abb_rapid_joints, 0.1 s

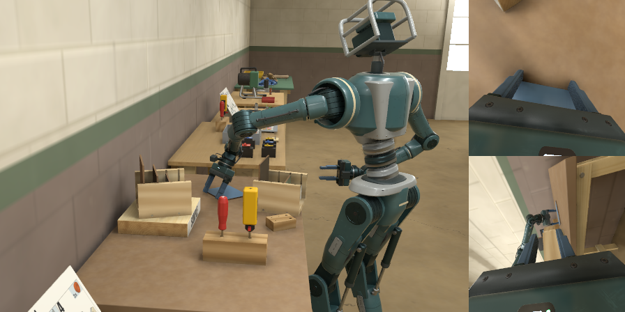R joints -8 49 -54 107 25 28 -93, 305 -75 63, 58 81 1, 0 1 -100, 36. L joints 71 44 -105 77 -124 77 130, 503 395 15, 6 50 -87, 99 -12 0, 90. Torso joints 455. Base. Camera -998 1585 680, 73 -64 -25, -65 -76 1
T_ROB_R: MoveAbsJ [-7.6,49.3,-54.5,107.4,24.9,28.1,-92.5], vmax, fine, tool0;
T_ROB_R: g_MoveTo 36.2;
T_ROB_L: MoveAbsJ [71.2,44.0,-105.1,76.9,-124.5,77.2,129.7], vmax, fine, tool0;
T_ROB_L: g_MoveTo 89.9;
Set_torso [455.3];
Set_base [0.0,0.0,0.0];

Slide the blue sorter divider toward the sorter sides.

T_ROB_R: MoveAbsJ [-7.6,49.3,-54.5,107.5,25.0,28.0,-92.5], vmax, fine, tool0;
T_ROB_L: MoveAbsJ [70.3,40.7,-103.4,77.8,-122.1,80.6,134.5], vmax, fine, tool0;
T_ROB_L: g_MoveTo 89.8;
